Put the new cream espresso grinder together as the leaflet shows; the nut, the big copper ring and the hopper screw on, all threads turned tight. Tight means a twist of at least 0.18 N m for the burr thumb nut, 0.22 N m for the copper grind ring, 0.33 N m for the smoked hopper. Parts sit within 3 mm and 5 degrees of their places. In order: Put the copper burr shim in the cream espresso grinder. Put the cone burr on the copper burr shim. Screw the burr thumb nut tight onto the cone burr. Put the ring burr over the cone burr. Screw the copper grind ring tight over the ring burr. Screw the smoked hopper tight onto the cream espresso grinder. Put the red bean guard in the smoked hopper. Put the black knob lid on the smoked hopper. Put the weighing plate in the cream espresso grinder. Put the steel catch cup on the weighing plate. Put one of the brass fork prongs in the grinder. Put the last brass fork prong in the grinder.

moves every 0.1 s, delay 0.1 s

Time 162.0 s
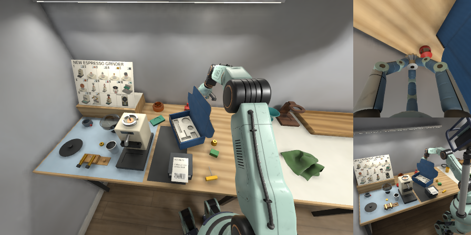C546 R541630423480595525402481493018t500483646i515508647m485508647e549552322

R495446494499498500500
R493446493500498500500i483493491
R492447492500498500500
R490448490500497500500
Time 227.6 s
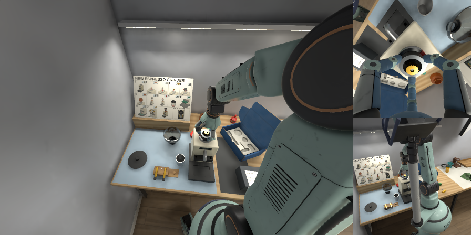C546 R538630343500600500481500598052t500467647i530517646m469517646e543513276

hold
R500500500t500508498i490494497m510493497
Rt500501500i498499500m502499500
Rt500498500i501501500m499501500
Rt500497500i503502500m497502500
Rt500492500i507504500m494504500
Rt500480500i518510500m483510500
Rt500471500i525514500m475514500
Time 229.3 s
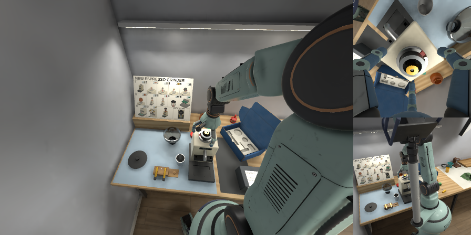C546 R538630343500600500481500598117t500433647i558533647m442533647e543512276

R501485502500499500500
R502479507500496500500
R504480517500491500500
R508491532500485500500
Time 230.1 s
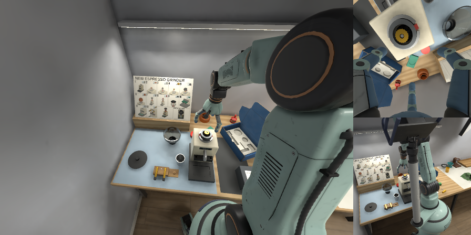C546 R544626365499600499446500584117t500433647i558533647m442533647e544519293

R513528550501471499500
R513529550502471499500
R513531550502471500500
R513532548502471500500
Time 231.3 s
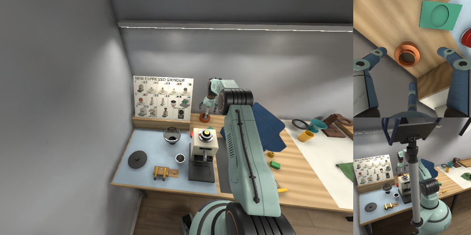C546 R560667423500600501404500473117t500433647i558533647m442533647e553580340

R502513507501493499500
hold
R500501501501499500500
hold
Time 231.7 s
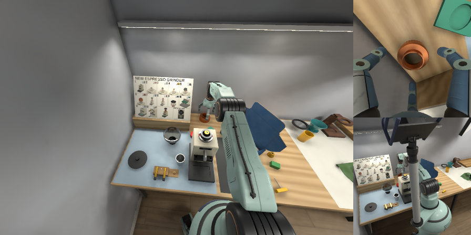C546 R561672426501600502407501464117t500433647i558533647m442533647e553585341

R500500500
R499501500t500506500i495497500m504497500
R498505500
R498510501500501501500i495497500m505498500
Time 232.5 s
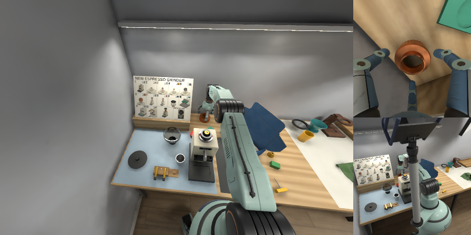C546 R560680426500600503407501464101t500439647i549528646m450529646e553590342

R500513500t500504500i495497500m504497500
R500508500t500504500i495497500m505497500
Rt500504500i500500501m505497500
Rt500504500i501501500m505497500
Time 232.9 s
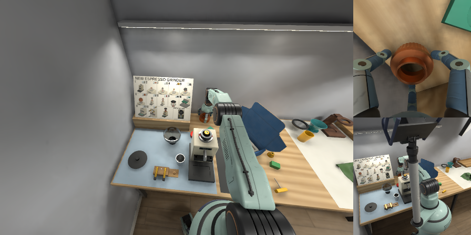C546 R560685426500600503407501464091t500444647i545526646m455526646e553593343

Rt500504500m500500501
Rt500504500m499501500
Ri494496500m507496500
Rt500509499i486492499m515491498
Rt500514498i480488497m521488496
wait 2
R500492499
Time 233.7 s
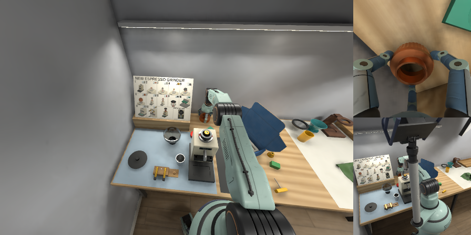C546 R560685426500600503407501464085t500448646i544525647m458524647e553593343

R499483496500499500500t500514499
R497469488500496500500
R494459479500493500500
R492455471500490500500
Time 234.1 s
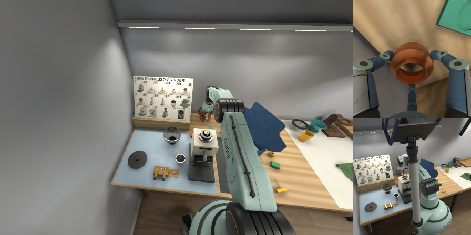C546 R559675423500600504408501460085t500448647i544525647m458525647e552576339

R491455465499487500500
R490456463499486500500
R490457462499485500500
R490459461499484500500m518488497
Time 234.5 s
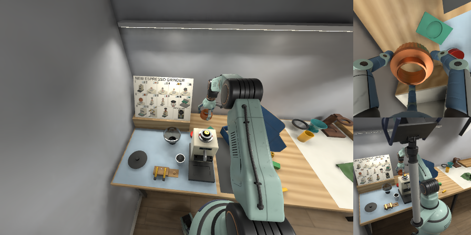C546 R555656408499600504418501443085t500448647i544525647m458525647e549550327

R489460460499484500500
R489461459499484500500
R489462458499485500500
R489463457499485500500
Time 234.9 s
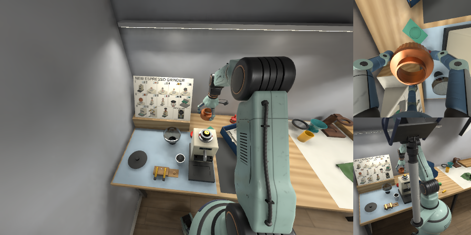C546 R550639390498600504433502425085t500448647i544525647m457524647e547531310

R489464456499484500500
R488466456499484500500
R487467454499484500500
R487470452499485500500
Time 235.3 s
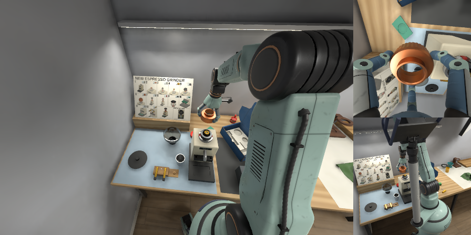C546 R545624371498600503452502412085t500448647i544525647m457524647e544518290

R487473451499485500500
R488483453499486500500
R489495458499488500500
R491511470499492500500
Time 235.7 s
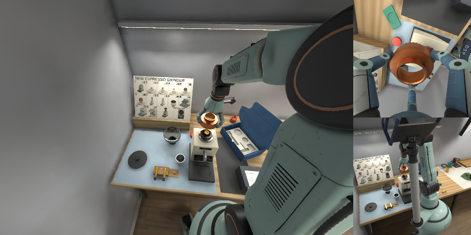C546 R540615350498600503472502404085t500448647i544525647m457524647e544511270

R495523483499495500500
R498524493
R499517498
R500508500
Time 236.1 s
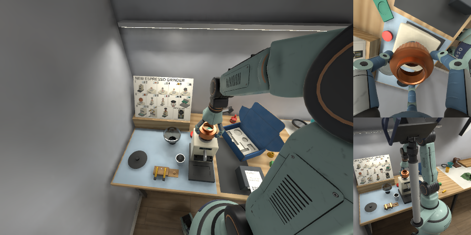C546 R538624343498600502478501402085t500448647i544525647m457524647e543511271

hold
R500499500
hold
hold
R501500500i482488497
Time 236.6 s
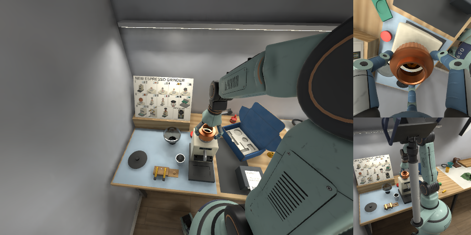C546 R538625343497600502478501402085t500448647i544525647m457524647e543511271

R502501500500500501500
R502503500
R501505500
R500505500
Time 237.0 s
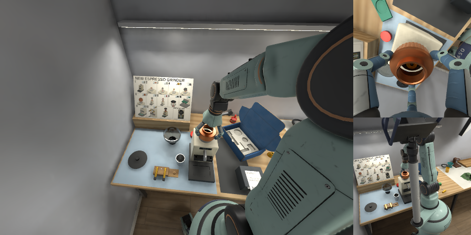C546 R539626343497600502478501402085t500448647i544525647m458524647e543511272

R500505500
R500504500
R500504499
R500505499
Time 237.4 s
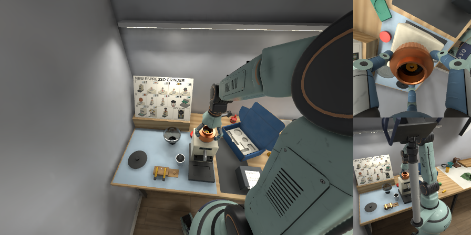C546 R539628343497600502478501402085t500448647i544525647m458524647e543512273

R500505500
R500504501
R500504500
hold
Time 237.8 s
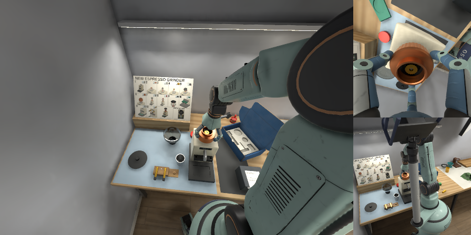C546 R538631343496600502478501402085t500448647i544525647m457524647e543512275

hold
hold
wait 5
R501500500499514500500t500517498i479487496m521486495
R501500501499529501500t500518498i479486496m522485495
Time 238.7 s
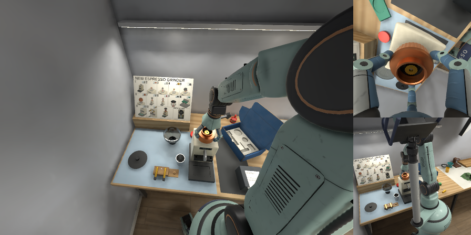C546 R538631343497600502471501404085t500448647i544525647m457524647e543512275

R501500501499542501500i479486495
R501500501498551501500m523485494
R501500501498556502500
R501500501498556502500i479485495
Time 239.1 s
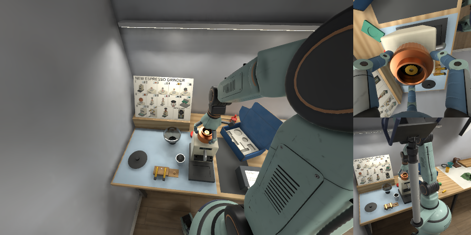C546 R538631343497600502416499447085t500448647i544525647m457524647e543512275

R501500500498556502500
R501500500498556503500
R501500500498556503500
R501500500498556503500
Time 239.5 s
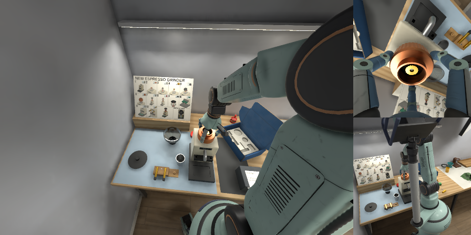C546 R538631343498600503404497527085t500449646i544525647m457524647e543512275

R501500500498556503500
R502500500498556504500
R502500499498555504500
R501500499499556503500
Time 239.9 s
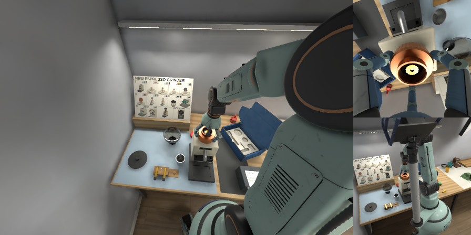C546 R539631344498600502454497589085t500449647i545525647m458525646e543512275

R501500499499556503500i477485494m520484495
R501500499499556504500
R501500499499556504500
R500500499499555503500
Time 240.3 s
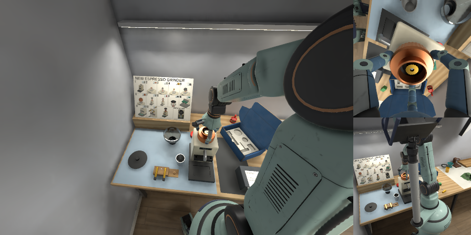C546 R539631343498600501536499593084t500448647i545524647m459524646e543512276

R500500499499555503500
R500500499500555503500
R500500499500555502500i477487495
R499500499499555502500
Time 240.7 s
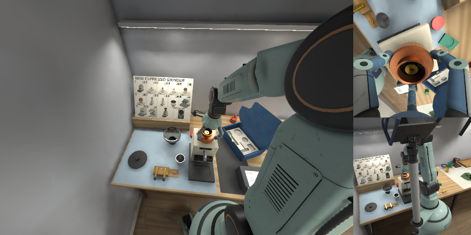C546 R539631343498600501593501536084t500447647i545524647m459523646e543512276

R499500499499555503500
R499500499500555503500
R499500500500555502500
R499500500499555502500
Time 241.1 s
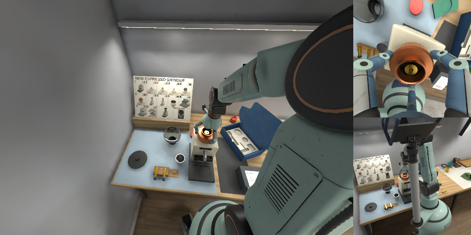C546 R539631343498600501589502455085t500447647i544524647m458523646e543512276

R499500500499555502500
R499500501500553502500
R500500501500543502500
R500500501500531502500
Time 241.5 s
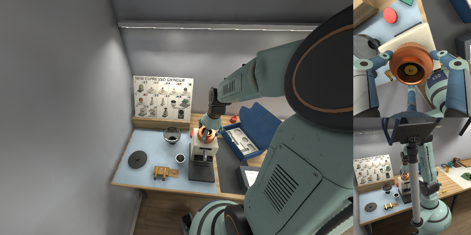C546 R539631343497600501534502406085t500447647i543524646m457523646e543512276

R500500501500516501500
hold
hold
R500501501501498501500t500514498i485490497m516489497
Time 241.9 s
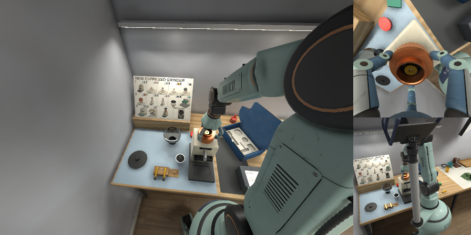C546 R539631343497600501520501402085t500447647i543524646m457523646e543512276

R500501501501495501500t500505500i495496500m506496500
R500500501501484500500t500499500i501500500m499501500
R500500501502470500500t500497500i503501500m498501500
R500501500502458500500t500495500i504502500m496502500
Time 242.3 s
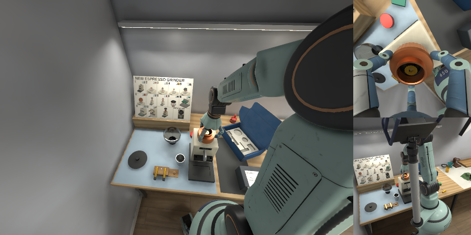C546 R539631343497600501543502410089t500446647i545526646m455524646e543512276

R501500500502450500500t500493500i507503500m492506500
R501500500501445500500t500497500m493506500
R500500500501445500500i503502501m497504500
R500500501501445500500m500501500
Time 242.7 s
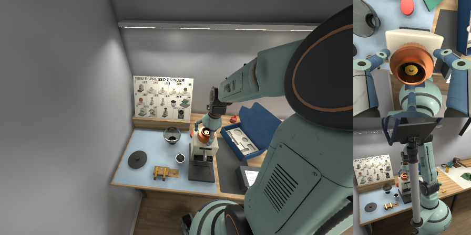C546 R539631343496600500594504467103t500440647i552529646m448529647e543513276

R500500501502445499500m501500500
R500500500502445499500i499500500
R500499500501445500500
R500499500501445500500
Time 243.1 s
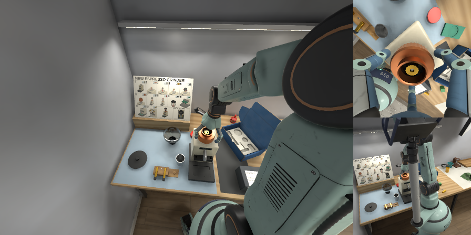C546 R539631343497600499588503548102t500441647i551530647m448529646e543513277

R500500500501445499500
R500500500502445499500
R500500500501445500500
R500500500501445500500
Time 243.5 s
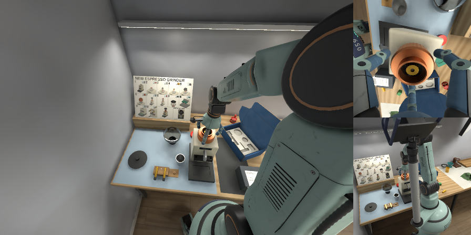C546 R539631343498600499523501597102t500441647i551529647m448529646e543513277

R500500501501445499500
R500500500502444499500
R499500500502445500500
R500500500501445500500
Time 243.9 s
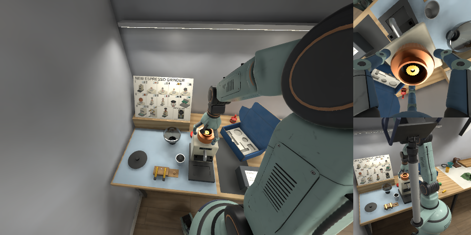C546 R539631343498600500444499583102t500441647i551529647m448529646e543513276

R500500500501445499500
R500499500502445499500
R500499500502444499500
R500500500501446499500
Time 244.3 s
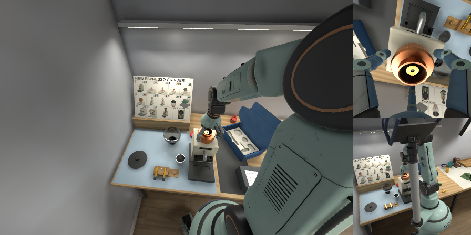C546 R539631343499600501401499514102t500441647i551529647m448529646e543512276

R500500501501446499500
R500500501501445500500
R500500500502445500500
R500500500502444499500
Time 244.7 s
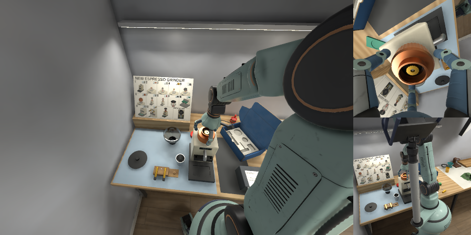C546 R539631343498600502423499436102t500441647i551529647m448529646e543512275

R500499500501447499500
R500500500501457500500
R500500500501470500500
R500500500501484500500
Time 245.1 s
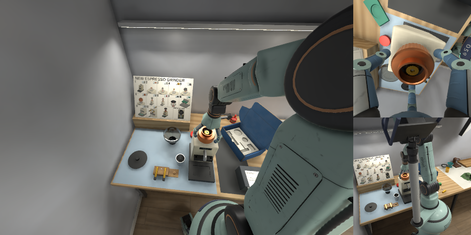C546 R539631343497600502477501403102t500441647i551529647m448529646e543512275

hold
R501500500500499500500
hold
R500500500
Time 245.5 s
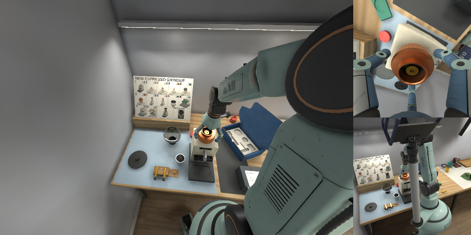C546 R539631344497600502482501402102t500441647i551529647m448529646e543512275

R500500500500501500500t500505500i496497500m506497500
R500500500500502500500t500511500i490494500m511494500
R500500500500504500500t500511500i490494500m511494500
R500500500500508500500i490495500m500500501
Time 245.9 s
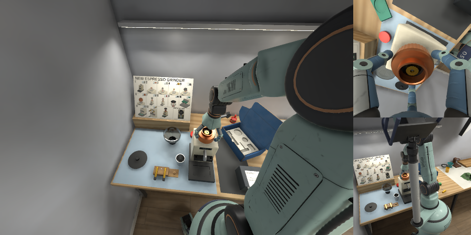C546 R539631344497600502479501402087t500449647i545525647m454527647e543512275

R500500500499513500500t500496500i496498500m504497500
R500500500499524501500t500503499i487493498m514491498
R500500500499535501500t500512499i479489496m524486496
R500500501499545501500t500515498i475487494m525485495
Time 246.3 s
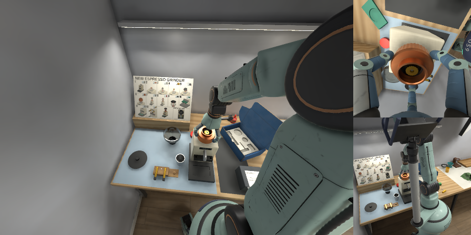C546 R539631343497600502447500415086t500449647i544524647m455526647e543512275

R500500501498551501500m525486495
R500500501498553501500
R500500501498554502500
R500499501498555502500
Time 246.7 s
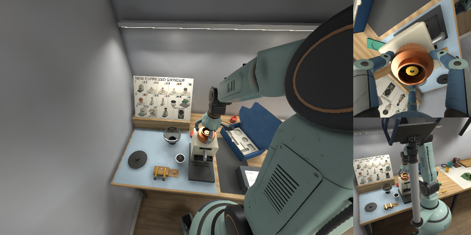C546 R539631343497600502403498477085t500450646i544523647m456526647e543512275

R500499501498555502500i474489494
R500500501498553502500
R501500501498553502500
R501499501498554503500
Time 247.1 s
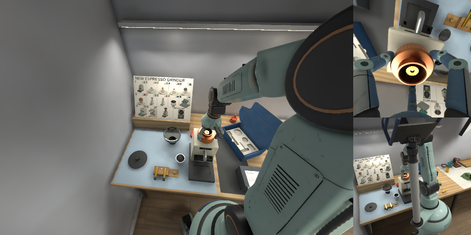C546 R539631343498600502417498555085t500450646i545523647m456526646e543512275

R501499501499554503500
R501500501499554503500
R501500501499554503500
R501499501499554503500
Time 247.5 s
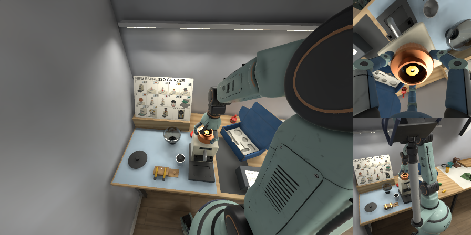C546 R539631343499600502483498598085t500450646i545523647m457526646e543512275

R501499501499554503500i473491494m522486496
R501500501499554503500
R501500501500554503500
R501500500500554503500
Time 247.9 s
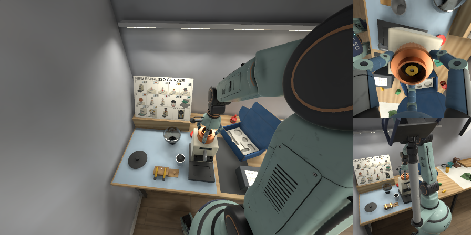C546 R539631344499600502559500580085t500449646i544523647m456525646e543512276

R501500500500554503500
R501500500499554503500
R500500500500554503500
R500500500500554503500
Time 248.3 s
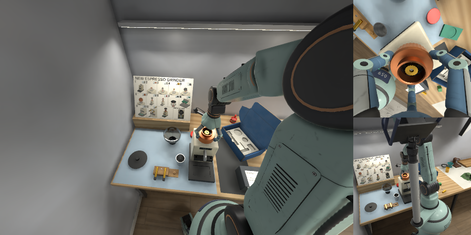C546 R539631343498600501599501512085t500449647i544523647m455524646e543513276

R500499500500554503500
R500500500500554502500i475491495m524489496
R500500500500554502500
R500499500500553502500
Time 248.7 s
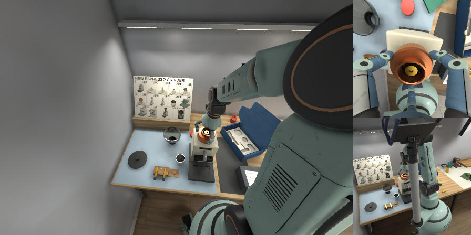C546 R539631343498600501577502436085t500449647i543523647m455524646e543513276

R500500501500552502500
R500500501500542502500
R500499501500530501500
R500500501501516501500
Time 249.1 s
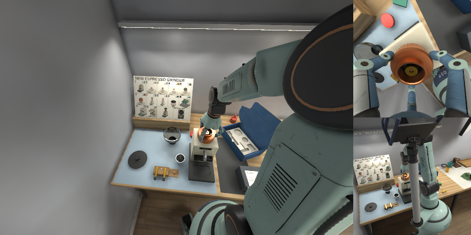C546 R539631343498600501524501403085t500449647i543524647m454525646e543513276

R500500501501505501500i476489495m526488495
hold
hold
R500500500501498500500t500507500i488494499m513494499
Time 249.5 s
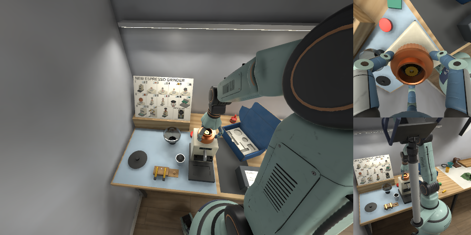C546 R539631343498600501520501402085t500450647i543524647m455525646e543513276

R500500500501495500500t500499500i499500500m500500501
R500500501501484501500t500498500i502501500m498501500
R500500501502471501500t500496500i503502500m497502500
R500500500502462500500t500492500i508504500m494504500
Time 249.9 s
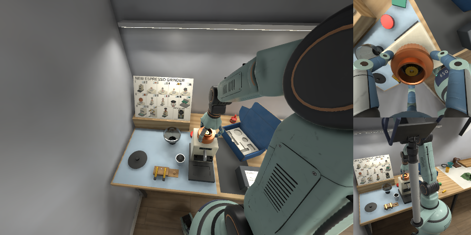C546 R539631344497600502542503409091t500447647i545526647m451526647e543512276

R500500499501456499500t500494500m495504500
R500500500501454499500i504503500m499502500
R500500500501454499500i501501500
R500500500501453499500
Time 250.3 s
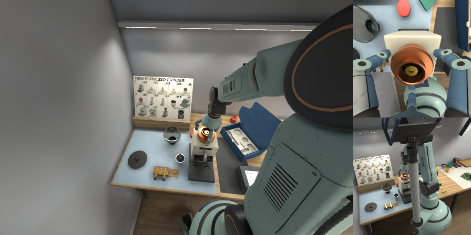C546 R539631344497600501590503456102t500441647i551529647m448530647e543512276

R500500500501453499500
R500500500501454500500
R499500500501454500500
R500499500501453499500
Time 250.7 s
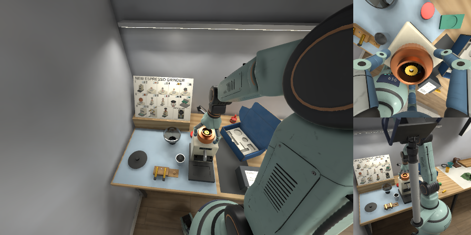C546 R539631344497600501597503524102t500441647i551529647m449530647e543513276

R500499500501453499500
R500500500501454500500
R500500500501455500500
R500500500501462499500
